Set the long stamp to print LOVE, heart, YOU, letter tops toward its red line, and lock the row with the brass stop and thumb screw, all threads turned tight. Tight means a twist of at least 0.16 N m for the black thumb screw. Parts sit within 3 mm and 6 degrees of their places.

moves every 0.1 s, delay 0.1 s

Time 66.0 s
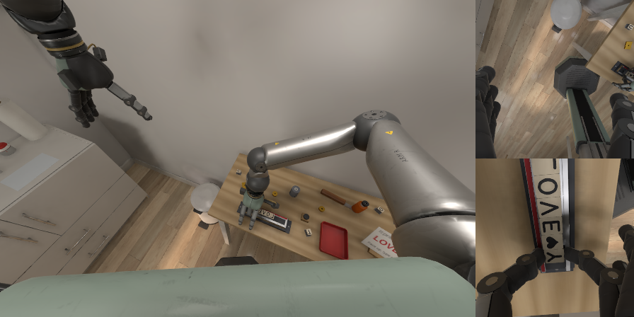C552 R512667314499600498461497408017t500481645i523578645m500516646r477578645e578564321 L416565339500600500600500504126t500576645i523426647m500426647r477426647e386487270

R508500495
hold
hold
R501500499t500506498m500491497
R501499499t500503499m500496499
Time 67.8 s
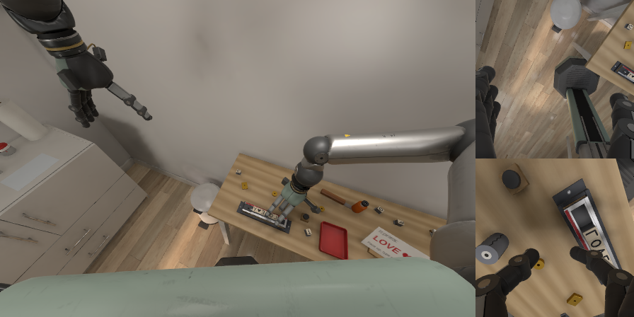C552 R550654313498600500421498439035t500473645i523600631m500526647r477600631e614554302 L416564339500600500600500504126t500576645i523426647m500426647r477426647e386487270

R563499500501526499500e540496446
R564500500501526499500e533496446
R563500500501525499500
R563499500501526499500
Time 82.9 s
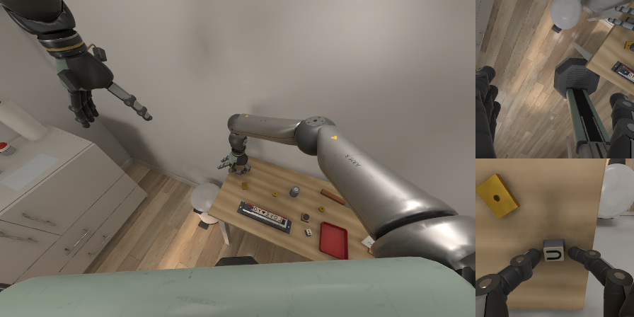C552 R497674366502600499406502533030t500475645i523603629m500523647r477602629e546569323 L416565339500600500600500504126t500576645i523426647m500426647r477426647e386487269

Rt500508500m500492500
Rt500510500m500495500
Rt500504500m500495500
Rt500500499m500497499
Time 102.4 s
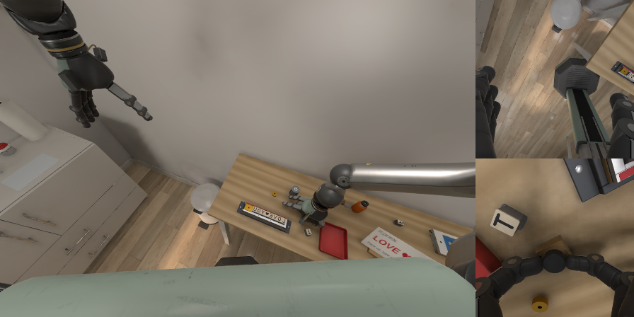C552 R570676306500600500432500574020t500480628i523601631m500517629r477600631e627561285 L416565339500600500600500504126t500576645i523426647m500426647r477426647e386487270

R499498499t500506498i500494505m500492497r500494505
R499496499i500494505r500493505
R500495499i500493505m500491497r500493504
R500492499r500493504
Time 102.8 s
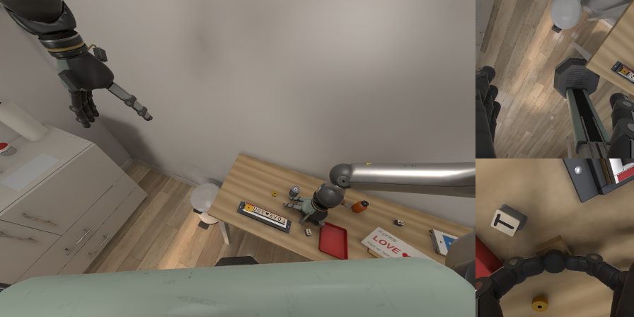C552 R570676306500600500432500574018t500481628i523594637m500517629r477593637e627561285 L416565339500600500600500504126t500576645i523426647m500426647r477426647e386487270

R499488499500499500500t500506498r500493504
R494480500499494500500i500497502m500491496r500493504
R487473501499487500500r500493504
R476474503500475500500r500494503
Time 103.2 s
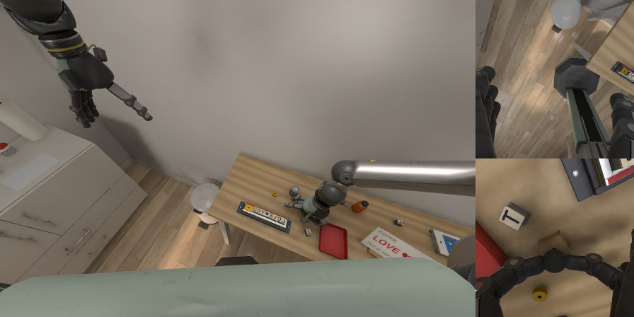C552 R569670307500600500430500571018t500481629i523589640m500517630r477585642e628558284 L416565339500600500600500504126t500576645i523426647m500426647r477426647e386487270

R468481503500464500500e478492530
R463490504500459500500e471493537
R463496505500459500500
R464499505500460500500
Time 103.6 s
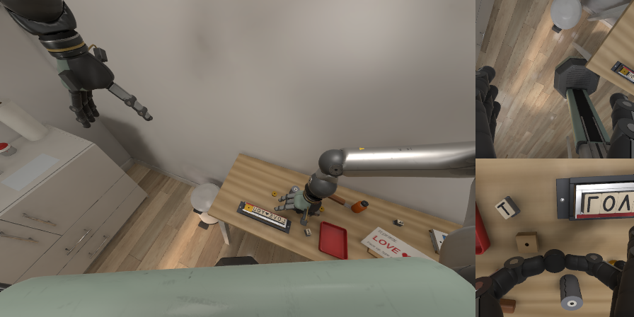C552 R556662308500600500404500529018t500481629i523587641m500517630r477579645e620555296 L416565339500600500600500504126t500576645i523426647m500426647r477426647e386487270

R464499504500460500500
R463499503500459500500
R463499504500459500500e460499527
R463499505500460500500e460496525
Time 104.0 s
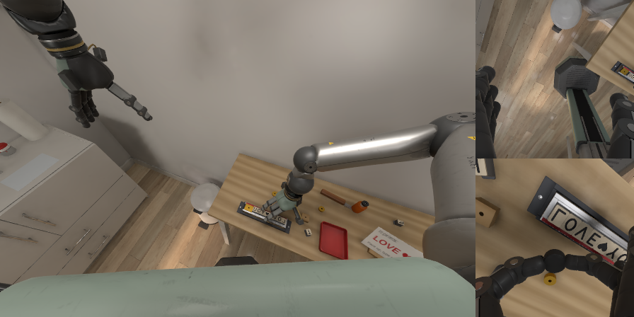C552 R541662311500600500405500467018t500481629i523587641m500517630r477579645e606555309 L416565339500600500600500504126t500576645i523426647m500426647r477426647e386487270

R464499505500460500500e461497521
R464500504500459500500e462499518
R464500504500459500500e461498516
R465501504500460500500e463497514
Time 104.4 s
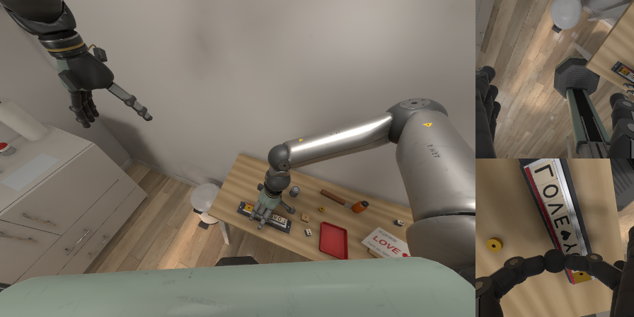C552 R525662313500600500443500418018t500481629i523587641m500517630r477579645e588554319 L416565339500600500600500504126t500576645i523426647m500426647r477426647e386487270

R467502504500462500500e464498511
R474505504500470501500e471502506
R482508502500479501500e479502504
R491507500501488501500e488503502
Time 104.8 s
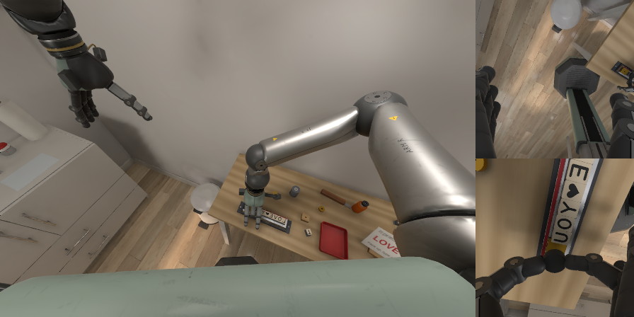C552 R511664315500600499494500400018t500481629i523587641m500517630r477579645e573554324 L416565339500600500600500504126t500576645i523426647m500426647r477426647e386488270

Re497503500
hold
hold
hold
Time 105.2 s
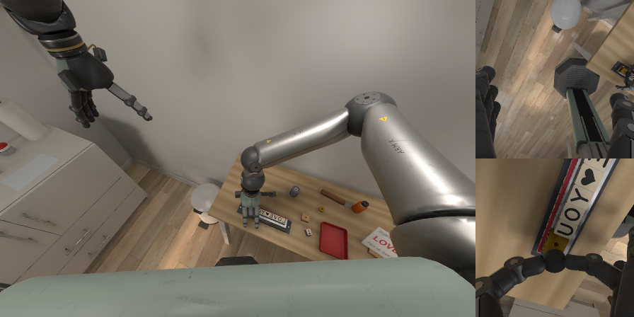C552 R508665315500600500505500400018t500481629i523587641m500517630r477579645e570554324 L416565339500600500600500504126t500576645i523426647m500426647r477426647e386487270

hold
hold
R502499499
hold
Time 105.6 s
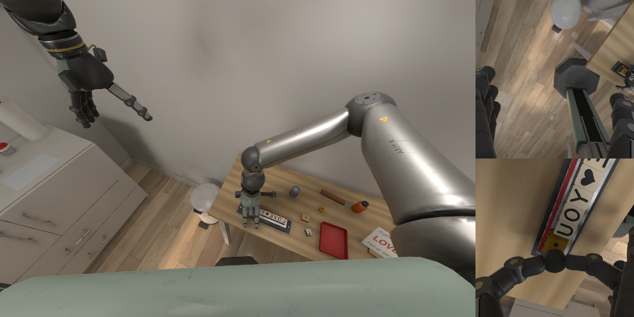C552 R508665315500600500505500400018t500481629i523587641m500517630r477579645e570554324 L416565339500600500600500504126t500576645i523426647m500426647r477426647e386487270

hold
hold
R501500499500500499500
R501502499m500489494r500499501
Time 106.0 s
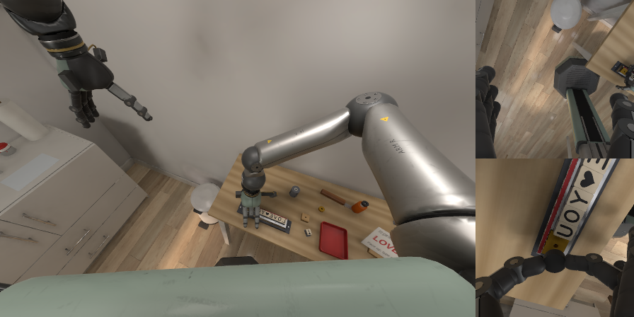C552 R508665316500600500505500400018t500481629i523587641m500517630r477579645e570554324 L416565339500600500600500504126t500576645i523426647m500426647r477426647e386487270

R501506498500500500500
R502507498
R502505498
R501504499
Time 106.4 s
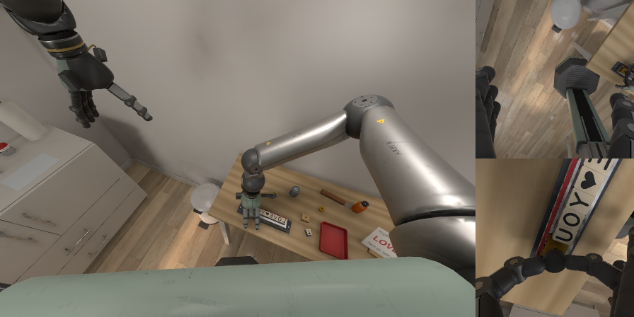C552 R509668315500600500505500400018t500481629i523587641m500517630r477578645e570556324 L416565339500600500600500504126t500576645i523426647m500426647r477426647e386487270

R500504499
R501503499
R501502499
hold
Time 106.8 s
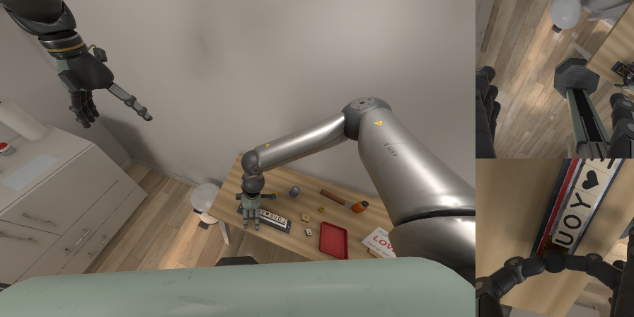C552 R509669315500600500505500400018t500481629i523587641m500517630r477578646e570557324 L416565339500600500600500504126t500576645i523426647m500426647r477426647e386487270

hold
hold
R501500499
R500502499
R500504499
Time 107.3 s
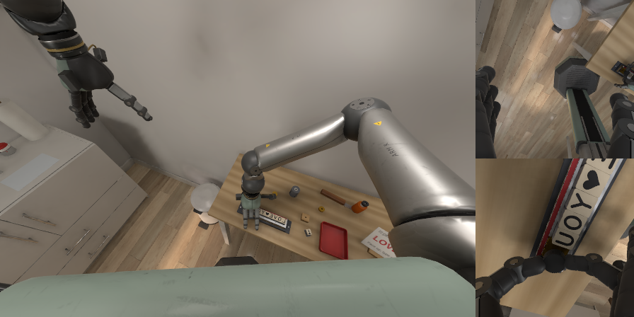C552 R508670315500600500505500400018t500481629i523587641m500517630r477578646e570557324 L416565339500600500600500504126t500576645i523426647m500426647r477426647e386487270

R501504499500502500500
R501502499500514500500
R502500499500527500500
R502500499500537501500
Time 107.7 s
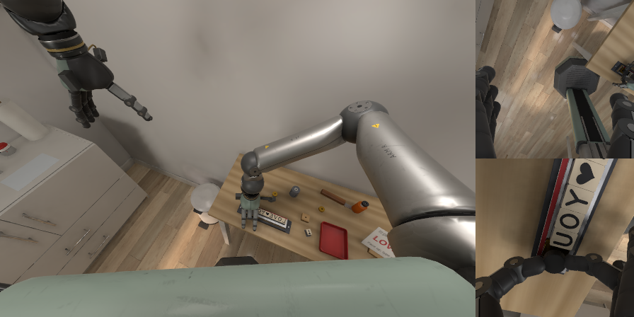C552 R508671315500600500490500400018t500481629i523587641m500517630r477578646e570559324 L416565339500600500600500504126t500576645i523426647m500426647r477426647e386487270

R502500499500544501500
R502500499500546500500e504508498
R502500499500543500500
R502500498501526500500
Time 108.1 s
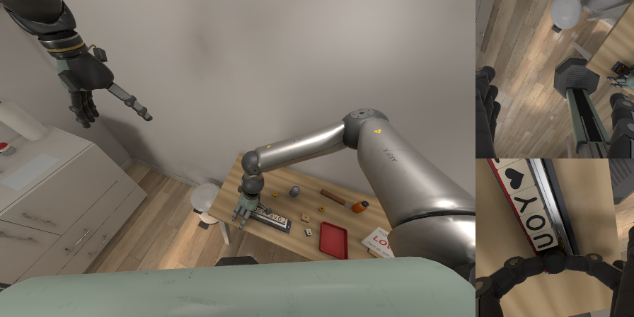C552 R508671315500600500432500427018t500481629i523587641m500517630r477578646e572564323 L416565339500600500600500504126t500576645i523426647m500426647r477426647e386487270

R502500498500510500500
hold
Rr500501499
Rt500505498m500492496
Rt500502499m500497499r500501500
Rt500499500m500500501r500500501
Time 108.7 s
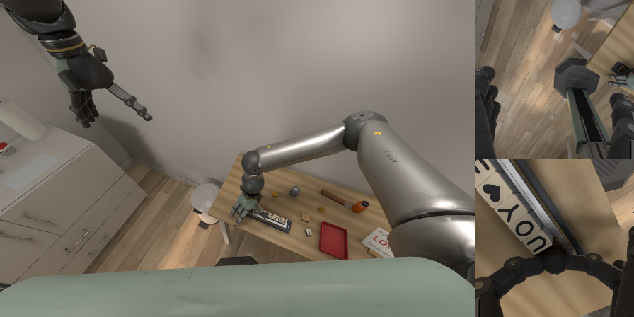C552 R508671315500600500421500439018t500481629i523587641m500517630r477579645e573565322 L416565339500600500600500504126t500576645i523426647m500426647r477426647e386487270

Rm500501500r500499501
Rt500499500
Rt500499500m500501500r500499500
Rt500498500
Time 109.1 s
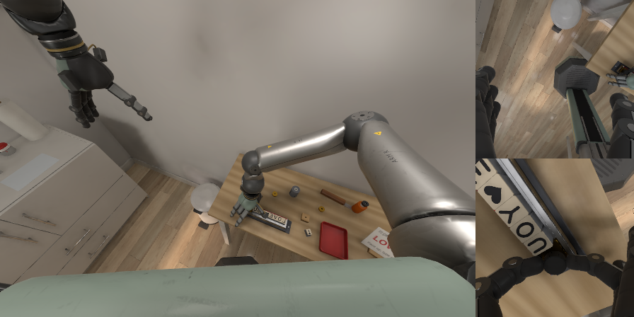C552 R508671315500600500421500439021t500480629i523587641m500519630r477578646e573565322 L416565339500600500600500504126t500576645i523426647m500426647r477426647e386487270

Rm500501500
R500499500
R499498502m500500499
R496496505
R494494508
R493494509i500502499r500503498
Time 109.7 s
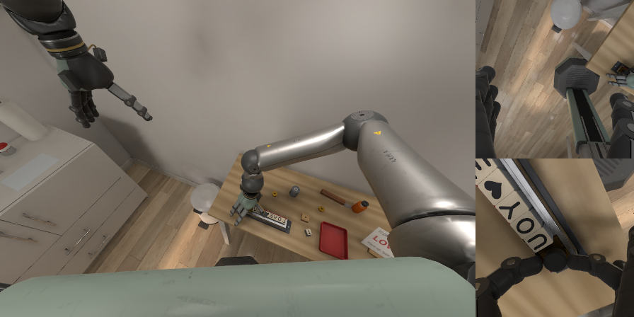C552 R507671316500600500421500438023t500478629i523587641m500519630r477578646e572565323 L416565339500600500600500504126t500576645i523426647m500426647r477426647e386487270

R495496506i500508494m500501501r500513493
Ri500511492r500517490
Rr500517489
Rr500513490
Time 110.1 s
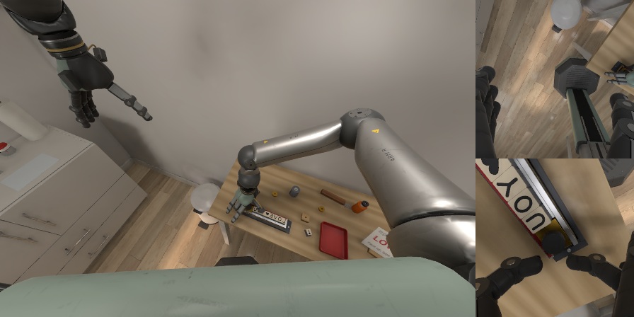C552 R505669319500600500421500438024t500478629i523591638m500520630r477588640e571564323 L416565339500600500600500504126t500576645i523426647m500426647r477426647e386487270

Rt500502500i500508493m500499500r500510492
R499499498501502500500t500505500m500495500
R497499498501504500500
R496499498500506500500t500504500
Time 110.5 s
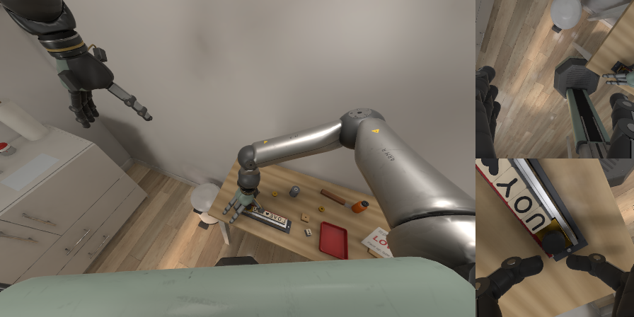C552 R505669319500600500421500439022t500479629i523600632m500519630r477602630e570564323 L416565339500600500600500504126t500576645i523426647m500426647r477426647e386487270

R495499498500507500500t500503500m500495500
R494498497500508500500t500503500m500495500
R493498497500509500500t500503500
R494498497500509500500t500504500m500495500
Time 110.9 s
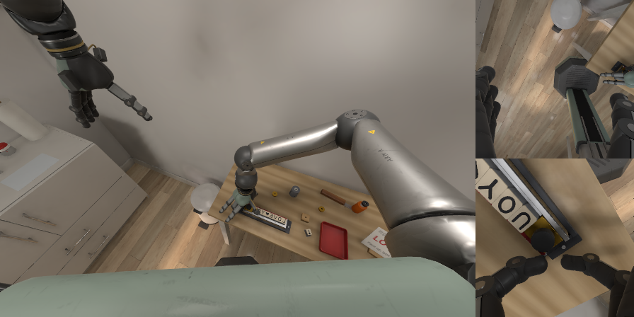C552 R503669318500600500415500448012t500483629i523600631m500513630r477603629e568565323 L416565339500600500600500504126t500576645i523426647m500426647r477426647e386487270

R495499498500507500500t500504500m500495500
R497499498500505500500t500504500
R498499498500503500500t500504500m500495500
Rt500504500
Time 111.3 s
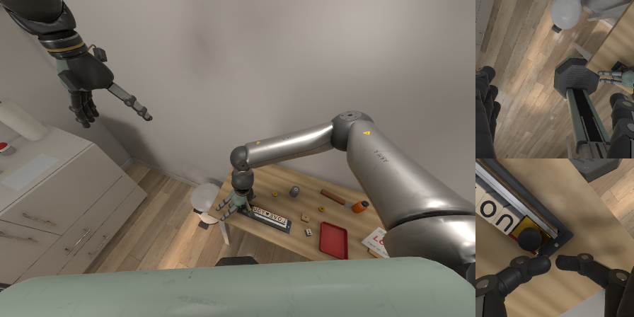C552 R500668318501600500409500458003t500487629i523600631m500508630r477603629e566566323 L416565339500600500600500504126t500576645i523426647m500426647r477426647e386487270

R501499499500501501500t500504499
Rt500505499
Rt500501499i500502498m500497499
R501500499t500501499i500499500m500496498r500497502
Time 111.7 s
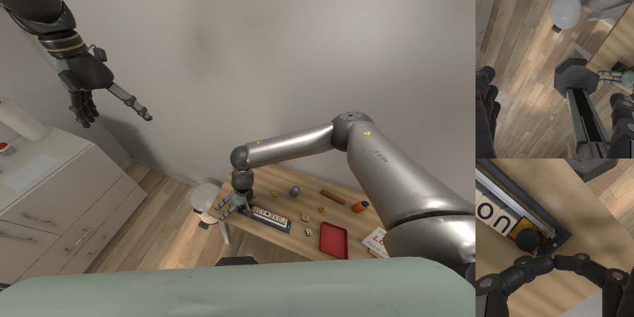C552 R500668318500600500409500459000t500491629i523600631m500506631r477603629e566566323 L416565339500600500600500504126t500576645i523426647m500426647r477426647e386487270

R502504495t500501499i500498502r500496504
R506508492i500498502m500496498r500495504
R515506498r500494505
R526502504t500503498m500494496
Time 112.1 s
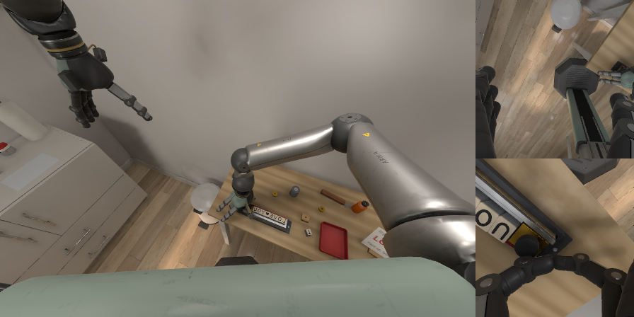C552 R500670316500600500409500459000t500491629i523597634m500505631r477599632e567567323 L416565339500600500600500504126t500576645i523426647m500426647r477426647e386487270

R534503508500500499500t500506496i500499501m500486491r500495504
R533503508t500509494i500496503m500481486r500495504
R514495507i500494504r500494504e510493499
R493489504t500510494i500494504m500481487e492491504
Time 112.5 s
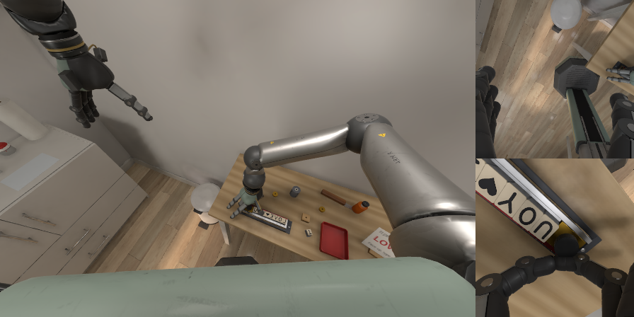C552 R511670320500600500409500459000t500492627i523596635m500504630r477593637e577566321 L416565339500600500600500504126t500576645i523426647m500426647r477426647e386487269

R473493494i500494504r500497502e474499506
R465500484i500493504r500496502e466507505
R477506483i500493504r500495503e477509502
R496508488r500496502
